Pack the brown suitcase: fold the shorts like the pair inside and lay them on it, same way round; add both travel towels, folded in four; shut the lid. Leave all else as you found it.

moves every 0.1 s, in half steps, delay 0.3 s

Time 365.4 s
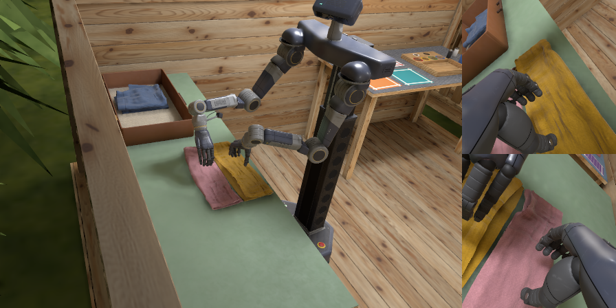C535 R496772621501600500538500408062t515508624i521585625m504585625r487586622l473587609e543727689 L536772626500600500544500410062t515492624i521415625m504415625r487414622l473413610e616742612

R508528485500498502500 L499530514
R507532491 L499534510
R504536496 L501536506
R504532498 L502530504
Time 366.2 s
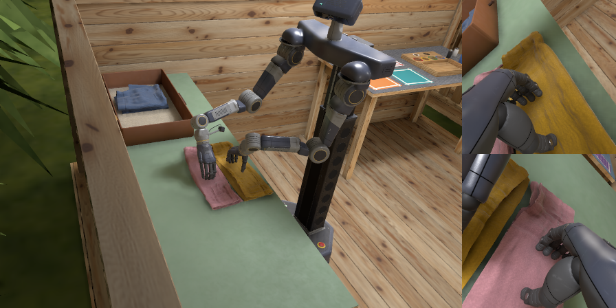C535 R499785614500600500539501408062t515508624i521585625m504585625r487586622l473587609e544726685 L534785632500600500545500411062t515492624i521415625m504415625r487414622l473413610e618743614

R504500502
hold
R502504502 L500502500
R502508502 L500504500
R502510500 L502504500
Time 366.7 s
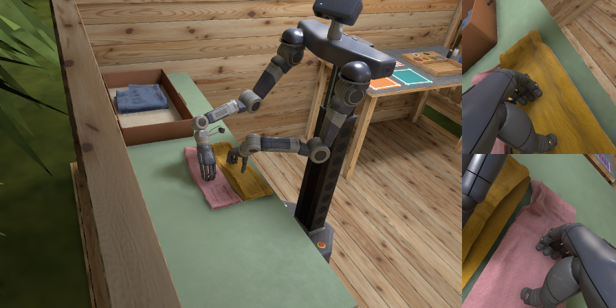C535 R499786614500600500539500408062t515508624i521585625m504585625r487586622l473587609e544726685 L535786632500600500545500411062t515492624i521415625m504415625r487414622l473413610e619743614

R502512502i501500500 L502504500
R502514502 L502506500
hold
Rt499501500m500501500 L502506500
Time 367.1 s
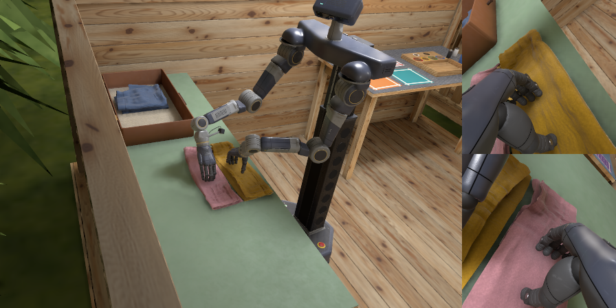C535 R499787614499600500539500408062t515508624i521585625m504585625r487586622l473587609e544726685 L534787632499600500545500411062t515492624i521415625m504415625r487414622l473413610e619743614

hold
Li500500501
Rt499501501
Rm499501501
Ri500501500 Lt501500501i500499500
Rt499504500i500496500m499497501r500496500l500496500 Lt500495500i500502499m500504500r500504500l500501499
Rt499503500i500495500m500495501r500495500l500495500 L502506500m500505500l500501499
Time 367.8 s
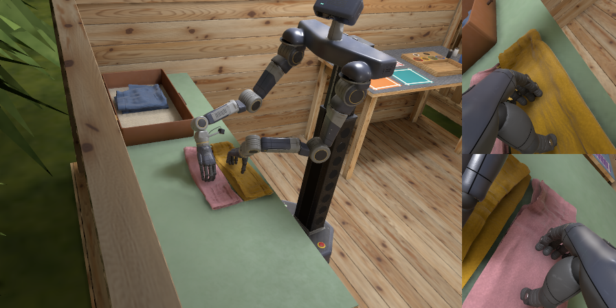C535 R499787614499600500539500408062t516508625i521585625m504585625r487586622l473587609e544725684 L534787632499600500545501411062t515492624i521415626m504415625r487414622l473413610e618743614

Ri500495500m500495500 L502508500i500504500r500505500l500501499
R504512504i500495500m500495500r500495500l500496500 Lt500495500i500505500m500505500r500505500l499498499
R504510504i500495500m500495500r500495500l500496500 Lt500495500i500505500m500505500r500505500l499497498
Ri500495500m500495500r500495500l500496500 Li500505500m500505500r500505500
R502512504t500499499i500495500m500495500r500494500l500496500 Lt500495500i500505500m500505500r500506499l499492498
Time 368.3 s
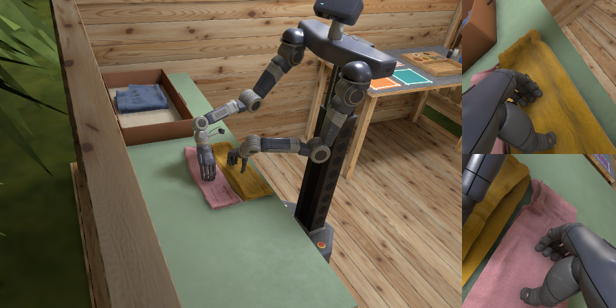C535 R499787614499600500539500408059t516508625i521583625m504582625r487581622l473583609e544725684 L534787632499600500545501411057t515489624i521416625m504418625r487418622l474417611e618743614

Ri500495500m500495500r500494500l500496500 Li500505500m500505500r500506499
Ri500495500r500494500l500496500 L502508500t500495500i500505500r500505500
Ri500495500m500496500r500494500l500496500 Li500505500m500504500r500505500
Ri500495500m500496500r500494500l500496500 Lt500495500i500505500m500504500r500505500
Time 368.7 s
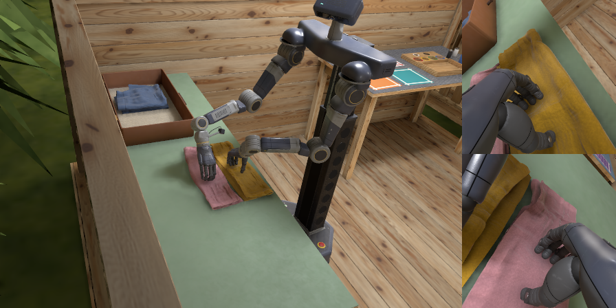C535 R499787614499600500539500408055t515508625i521579625m504578625r487575622l473578609e544725684 L534787632499600500545501411050t515487624i521421625m504422625r487424622l473416611e618743614

Ri500495500m500496501r500494499l500496500 Li500505500m500504500r500505500
Ri500495500m500496501r500494499l500496500 Lt500495500i500505500m500504500r500505500
R501512506i500495500m500496501r500494500l500495500 Li500505500m500504501r500505500
Ri500494500m500495500r500495500l500495500 Lt501495500i500505500m500504501r500505500
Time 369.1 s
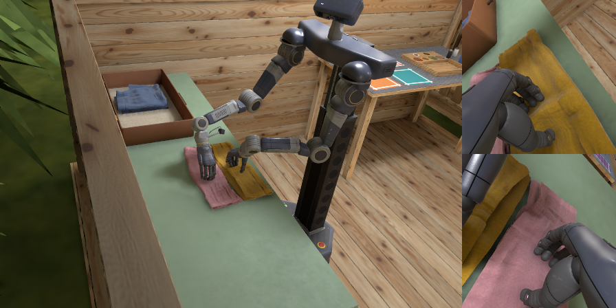C535 R499787614499600499539500408052t516507624i521575625m504573625r487567622l473572609e544725684 L534787632499600500545501411042t514484624i521426625m504428625r488432621l472410609e618743614

Ri500494500m500495500r500495500l500495500 Lt501500500i500505500m500504500r500505500
Ri500494500m500495500r500494500l500495500 Li500506500m500505500r500505500
Ri500494500m500495500r500495500l500495500 Li500506500m500505500r500505500
Ri500493500m500495500r500494500l500495500 Li500506500m500505500r500505500
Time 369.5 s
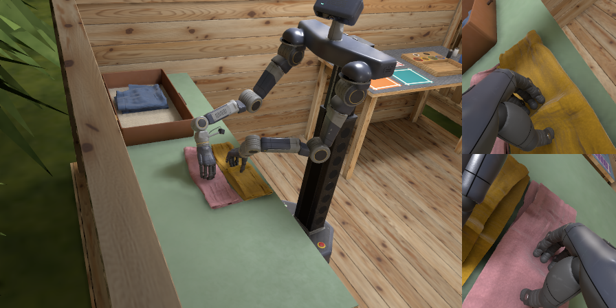C535 R499787614499600499539500408049t516507624i521571626m504569625r487561622l473567609e544725684 L534787632499600500545501411036t514482625i521430626m504431625r488437622l472410609e618743614

Ri500493499m500495500r500494500l500495500 Li500507500m500505500r500506500
Ri500493499m500495500r500494500l500495500 Li500507499m500505500r500506500
Ri500493499m500496500r500494500l500495500 Li500508499m500505500r500506500
Ri500495500m500496500l500494500 Li500507499m500505500r500506499
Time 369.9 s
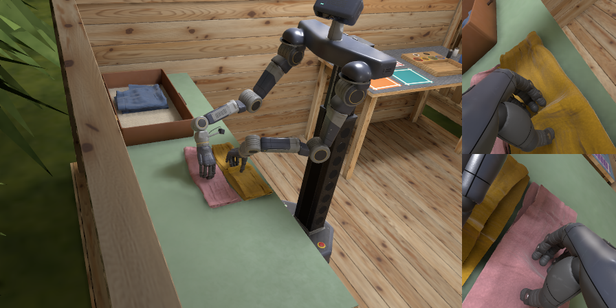C535 R499787614499600499539500408043t516507624i521566626m504563625r487555622l473560609e544725684 L534787632499600500545501411032t515483624i521435626m504437625r488442622l472410609e618743614

Ri500495500m500496500l500494500 Li500506500m500505500r500506499
Ri500495500m500496501l500495500 Li500506500m500505500
Ri500495500m500496501 Li500507499m500505500
Ri500495500m500496501 Li500508499m500505500r500501500
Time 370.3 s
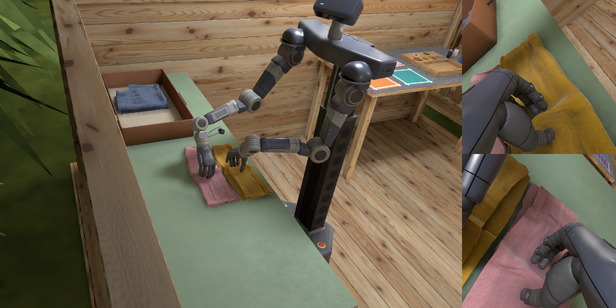C535 R499787614499600500539500408035t516507624i521558625m504557625r487547622l472553610e544725684 L534787632499600500545501411026t515484625i521442626m504443625r487450622l472410609e618743614

Ri500494500m500495500 Li500508498m500505500
Ri500494499m500495500 Lm500506500
R503512506t499508501i500497499m500499500 Lt501486499i499506498m500503499
Rt501526498i499491496m500496498 Lt503467492i498513494m501506496l500501500
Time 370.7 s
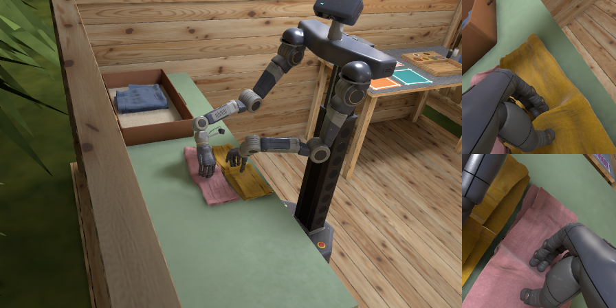C535 R499787614499600500539500408030t516507624i521553626m504552625r487547622l472549610e544725684 L534787632499600500545501411022t515485625i521448626m504448626r487453622l472410609e618743614

Rt503544490i498483492m500492495 Lt505452482i497521489m501510493l500502501
Rt505554479i497478487m501485493 Lt506453478i498523487m501513493l500502501
Rt505547479 Ll500503501
R504512502m502489495 Lt506456478i497523486m500514493l501501500
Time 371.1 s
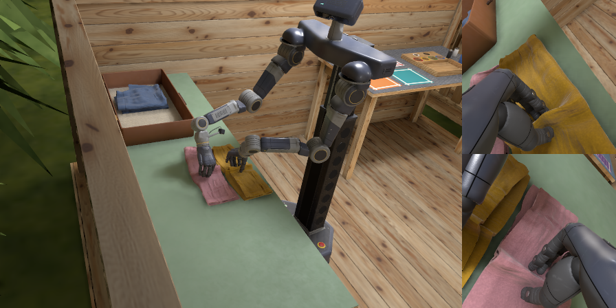C535 R499787614499600500539500408019t515513624i520545624m504549625r487547622l472549610e544726684 L534787632499600500545500411009t514477624i520454624m504452625r487453622l472410609e618743614

Rt505546479m501489494 Lt506455478
Rt505546479 Lm501513493
R504510502t505546478 L502510498t506455477
Rt505547478
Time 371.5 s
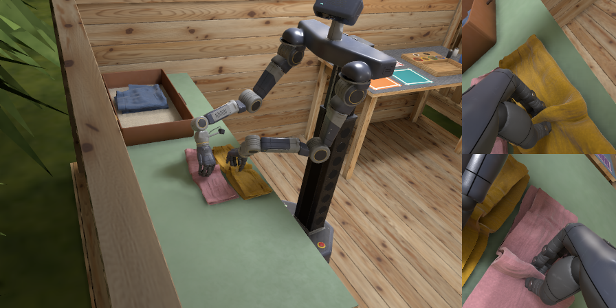C535 R498787614499600500539501408005t516524623i521544623m504545624r487546622l472549610e544725684 L534788632499600500545500411004t514473624i521454624m505453625r487453622l472414610e618743614

L502508500
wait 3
L502506498
hold
L502508500
hold
hold
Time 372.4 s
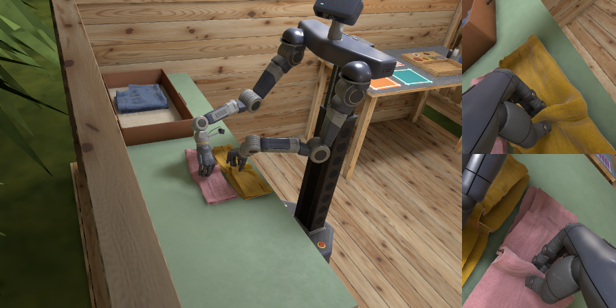C535 R498787614499600500539501408005t516525624i521545624m505545624r487546622l472549610e544725684 L534788632499600500545500411004t515472624i521454624m504453625r488454622l472415610e618743614

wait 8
R504506502 L502506498
R504498502e500490500 L502496498e500490500
R504486502e500476500 L502484498e500476500
R504470500e500464500 L504470500e500464500
R504454500e500460500 L504454502t506455477e498460500
R504446502e500460500 L504446502e496458500
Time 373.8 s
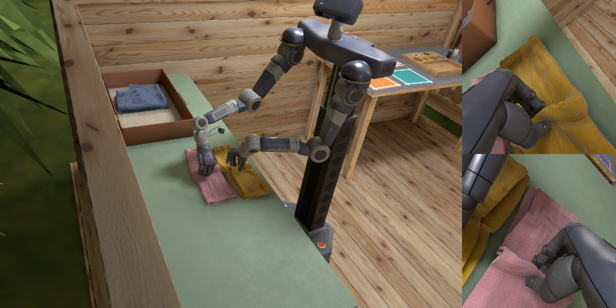C535 R498786614500600501539501408005t516526624i521545624m505546625r487547622l472549610e544723684 L534786631500600500545500411003t515472624i521453624m504453625r488454622l472415610e618741614

R504452502e498458498 L502454500e496458500
R502460500e498456498 L502460500e496458498
R502462500e496456498 L500460500e496458498
R502458500e498456498 L500460500e496458500
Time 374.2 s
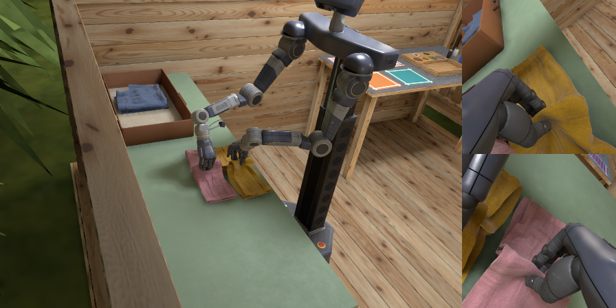C535 R499777614499600500539500408005t516526624i521546624m505546625r487547622l472549610e544717685 L535777632500600500545500411003t515471624i521453625m504453625r488454622l472414610e619735614

R502456502e498456498 L502460500e496458500
R504460502e498456498 L504462502e498458500
R504458502e498456498 L504458502e498458500
R502458500e496456498 L502458500e496458500
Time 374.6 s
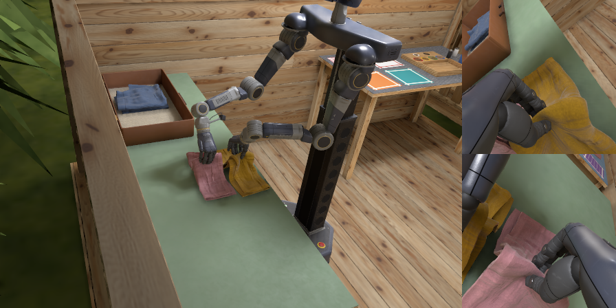C535 R499767614500600500539500408005t516526624i521546624m505546625r487547622l472549610e544706685 L534767631500600500545500411003t515471624i521453625m504453625r488454622l472414610e619723614

R502460500e496456498 L502460500e496460500
R502462500e498456498 L502462500e496460500
R502460502e498458498 L502460500e496458498
R504458502e498456498 L502460502e496458498
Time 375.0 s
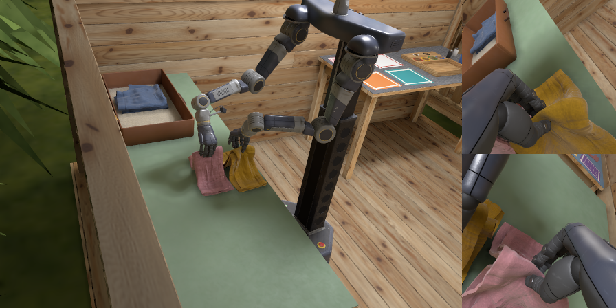C535 R499759614500600500539500408005t516526624i521546624m505546625r487547622l472549610e544699685 L534759632500600500545500411003t515471624i521453625m504453625r487453622l472414610e619717614

R504460500e498456498 L502460502e496458500
R502466500e496454496 L502466500e496460500
R502476500e496460496 L502476500e498464500
R502488500e496476496 Le498480500
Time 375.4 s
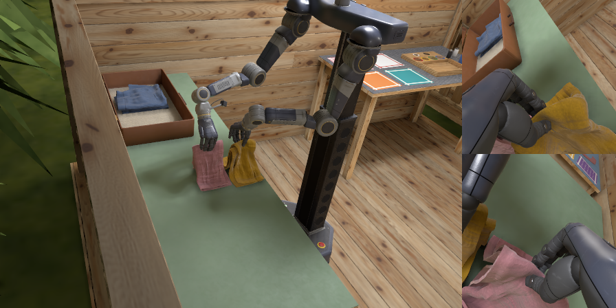C535 R499750614500600500539500408005t516526624i521546624m505546625r487547622l472549610e544691685 L534750632500600500545500411003t515471624i521453625m504453625r487453622l472414610e619708614

hold
hold
L502496500
hold
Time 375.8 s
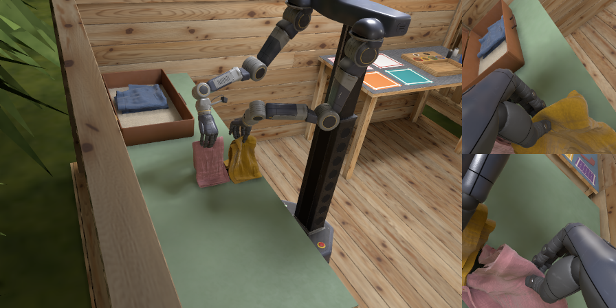C535 R499747614500600500539500408005t516526624i521546624m505546625r487547622l472549610e544683685 L534746632500600500545500411003t515471624i521453625m504453625r487453622l472414610e619701614

R504496502
hold
hold
R502490500 L502490500
R504480500500502500500 L502480498
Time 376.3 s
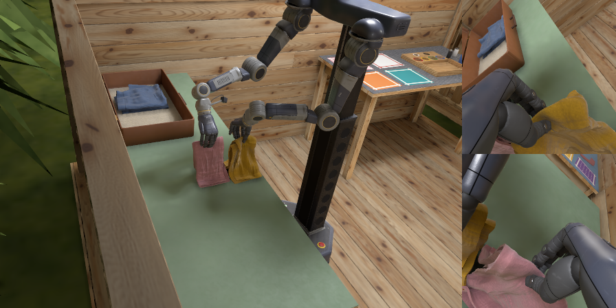C535 R499746614500600500539500408005t516526624i521546624m505546625r487547622l472549610e544683685 L534746632500600500545500411003t515471624i521453625m504453625r487453622l472414610e619701614

R504466498 L502468496500502500500
R506458499500502500500 L504458496500504500500
R506454497 L504454496500504500500
R506454497500502500500 L504456496498504498500
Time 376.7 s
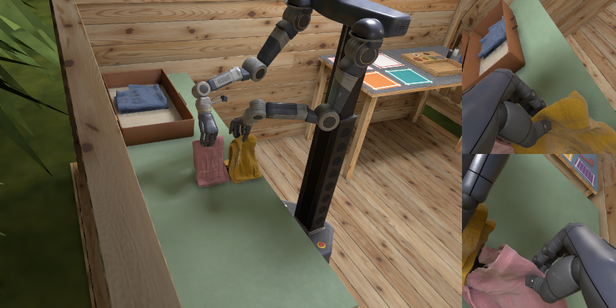C535 R499744614500600500538500408005t516526624i521546624m505546625r487547622l472549610e545684685 L534744631500600500545500410003t515471624i521453625m504453625r487453622l472414610e618701614

R506454497 L502456496
R504454496500502500500 L502454496500504500500
R504454496 L504454496
R506454497502502500500 L502454496500504500500
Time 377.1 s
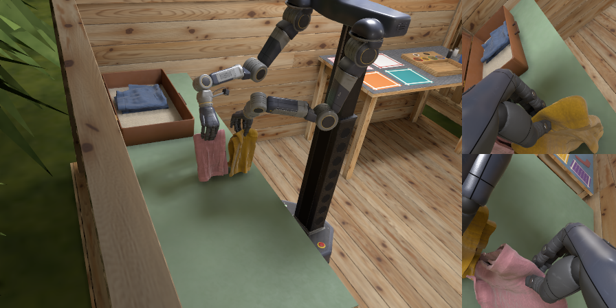C535 R500735613500600500537500407005t516526624i521546624m505546625r487547622l472549610e545685686 L535735630500600500542500409003t515471624i521453625m504453625r487453622l472414610e617700613

R506454497 L502454496
R506454497500502500500 L504456496500504498500
R506454497 L502456496500504500500
R504454498500502500500 L502456496500504500500
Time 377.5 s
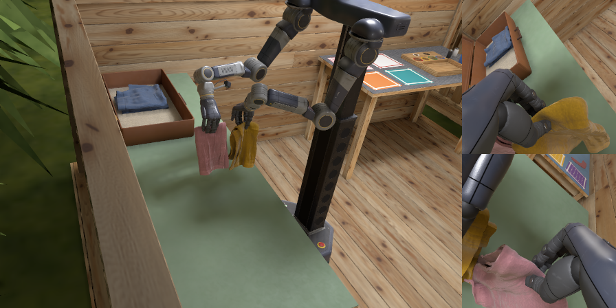C535 R500725612500600500536500407005t516526624i521546624m505546625r487547622l472549610e545684686 L535725629500600500540500408003t515471624i521453625m504453625r487453622l472414610e613699612

R504454498 L504454496
R506454497500502498500 L504456496498504500500
R506454497 L502456496498504500500
R506454497500502500500 L504454496500504498500
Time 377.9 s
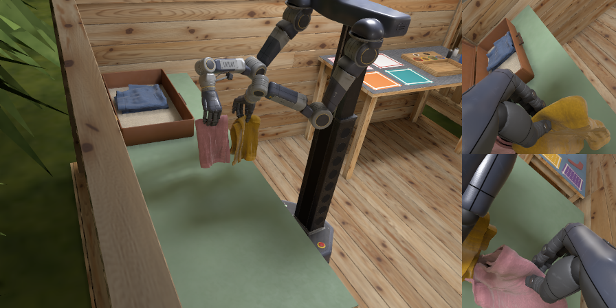C535 R501716612500600500535500406005t516526624i521546624m505546625r487547622l472549610e544683685 L535716628500600500537500407003t515471624i521453625m504453625r487453622l472414610e609697611

R506456497 L504454496500504498500
R506456497500502500500 L502458496500504500500
R504464498 L502466498
R504476500500502500500 L502476498
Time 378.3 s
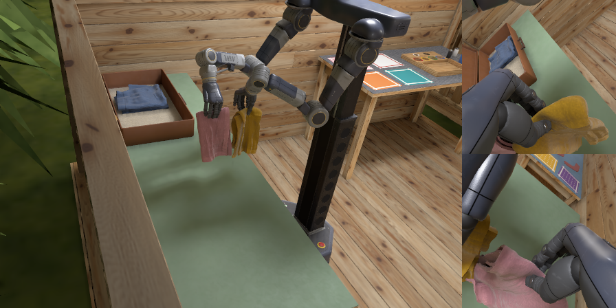C535 R502705610500600500533500406005t516526624i521546624m505546625r487547622l472549610e542680683 L535705627501600500534500406003t515471624i521453625m504453625r487453622l472414610e603694609

R504488500 L504488500
hold
R502498502
hold
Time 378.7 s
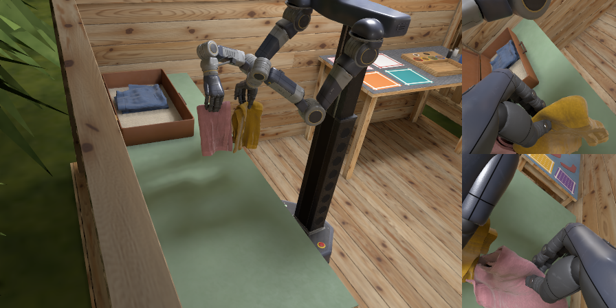C535 R502698610500600500532499405005t516526624i521546624m505546625r487547622l472549610e541679682 L535699626500600500533500406003t515471624i521453625m504453625r487453622l472414610e601693608

hold
hold
L502498500
hold
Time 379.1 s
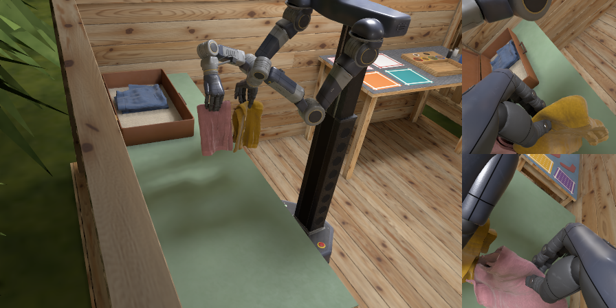C535 R502698610500600500532499405005t516526624i521546624m505546625r487547622l472549610e541679682 L536698626500600500533500406003t515471624i521453625m504453625r487453622l472414610e600693608

hold
hold
hold
L504498502
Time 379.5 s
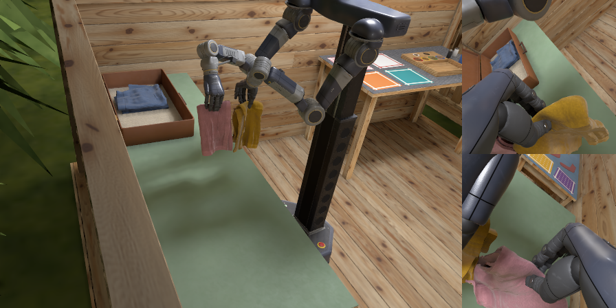C535 R502698610500600500532499405005t516526624i521546624m505546625r487547622l472549610e541679682 L535698626500600500533500406003t515471624i521453625m504453625r487453622l472414610e600693608

hold
hold
L502498502
hold
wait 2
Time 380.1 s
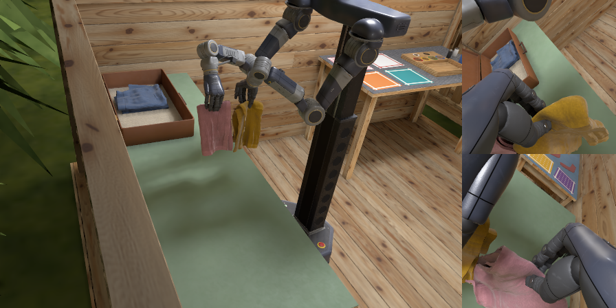C535 R502698610500600500532499405005t516526624i521546624m505546625r487547622l472549610e541679682 L536698627500600500533500406003t515471624i521453625m504453625r487453622l472414610e600693608

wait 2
R504502500 L504502500
R504512500e498512498 L504514500e498514502
R502528500e496528498 L502530500e496530502
R502542502e498538500 L502542502e496540500
R502550502e500542502 L500550502e502542498
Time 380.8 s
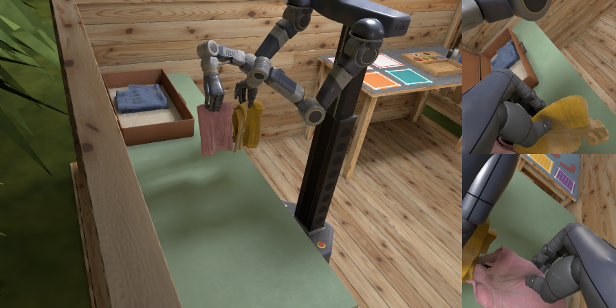C535 R502699610500600500532499405005t516526624i521546624m505546625r487547622l472549610e541679682 L536699627500600500533500406003t515471624i521453625m504453625r487453622l472414610e600693608

R502546500e500540500 L502546500e500540498
R502540500e498538498 L504540500e498540500
R504536500e498538498 L504538500e496540500
R504540502e498538498 L504540502e498540500
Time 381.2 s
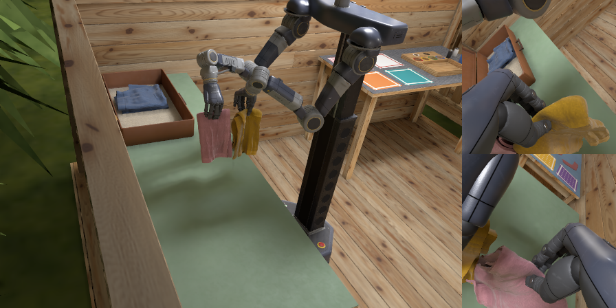C535 R502709610501600500532500405005t516526624i521546624m505546625r487547622l472549610e541687682 L535709627500600500533500406003t515471624i521453625m504453625r487453622l472414610e601701609

R502538502e498536498 L502538500e498538498
R502536502e496536498 L502536500e496536498
R502526500e494532495 L502526500e490534499
R502512500e494520495 L502512502e490522499
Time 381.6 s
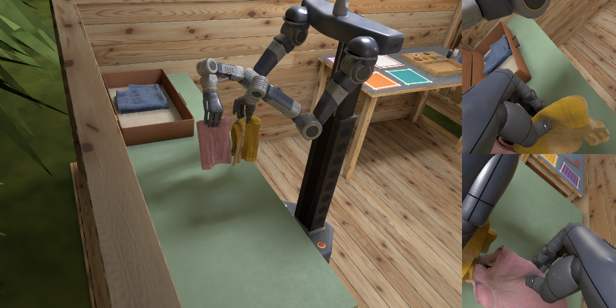C535 R502719610501600500532499405005t516526624i521546624m505546625r487547622l472549610e541699682 L536719627500600500533500406003t515471624i521453625m504453625r487453622l472414610e601712609

hold
hold
R504498502
L504500500
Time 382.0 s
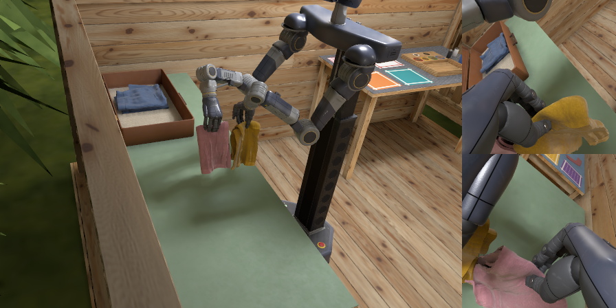C535 R502723610500600500532499405005t516526624i521546624m505546625r487547622l472549610e541704682 L535723627500600500533500406003t515471624i521453625m504453625r487453622l472414610e600718609

hold
B503496500
B508489502
Lt506456477 B514479504
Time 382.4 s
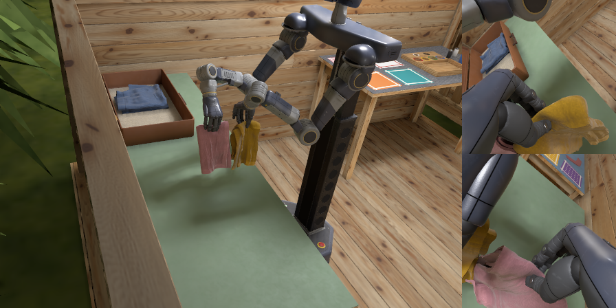C535 R502723610500600500532499405005t516526624i521546624m505546625r487547622l472549610e541704682 L536723627500600500533500406003t515471624i521453625m504453625r487453622l472414610e600717608

R493502505500500500500 B520470505
B525462505
R495500508 B529456506
B533451508
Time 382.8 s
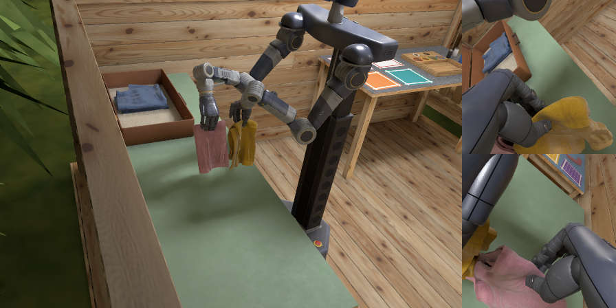C535 R497723612500600500533500406005t516526624i521546624m505546625r487547622l472549610e535704684 L530723628500600500534500406003t515471624i521453625m504453625r487453622l472414610e595717611

B535448509
B536446509
B536447508
B535449508
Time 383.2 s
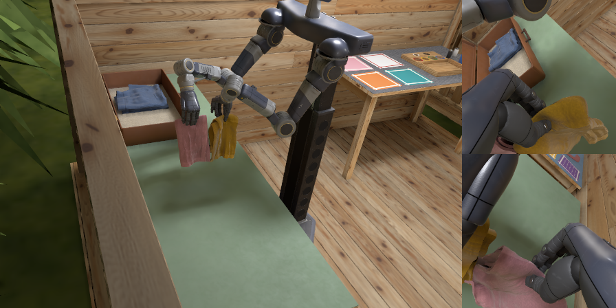C535 R473723622500600500535500406005t516526624i521546624m505546625r487547622l472549610e509704695 L505723640500600500536500407003t515471624i521453625m504453625r487453622l472414610e571717624

B532452507
B528456507
B524463506
B520471505
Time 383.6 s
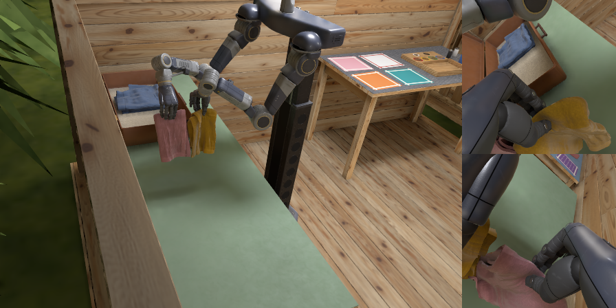C535 R452723630500600500537499407005t516526624i521546624m505546625r487547622l472549610e489704702 L484723648501600500538500408003t515471624i521453625m504453625r487453622l472414610e553717632

B514480503
B507489502
B501494500
B498489500
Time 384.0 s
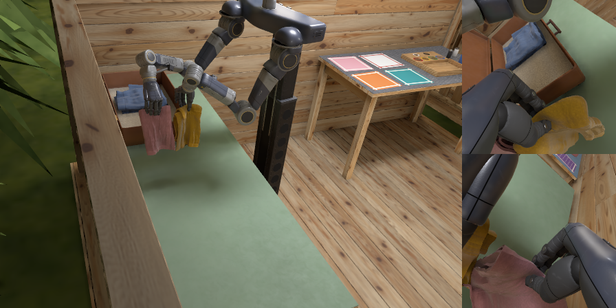C535 R435723636501600499539499408005t516526624i521546624m505546625r487547622l472549610e469704710 L467723655501600500540499408003t515471624i521453625m504453625r487453622l472414610e534718641

B495476500
B493462500
B492452500
B492446500
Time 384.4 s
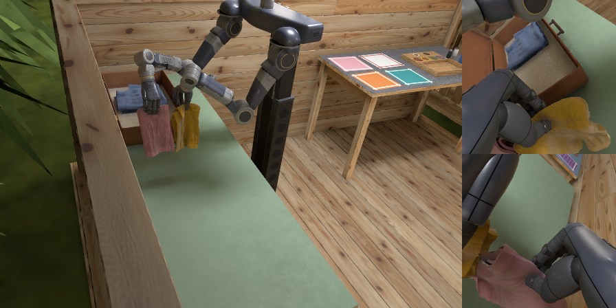C535 R435723639500600500539501408005t516526624i521546624m505546625r487547622l472549610e466704715 L467723658500600501540501408003t515471624i521453625m504453625r487453622l472414610e531718646

B491445500
B491448501
B493455501
B494465500
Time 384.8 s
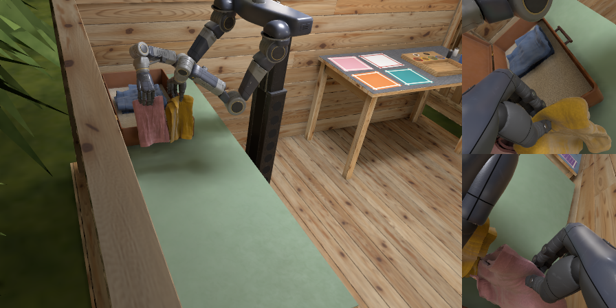C535 R425723660501600499539499408005t516526624i521546624m505546625r487547622l472549610e459704731 L457723679501600500540499408003t515471624i521453625m504453625r487453622l472414610e524717662

B496477500
B498490500
hold
hold
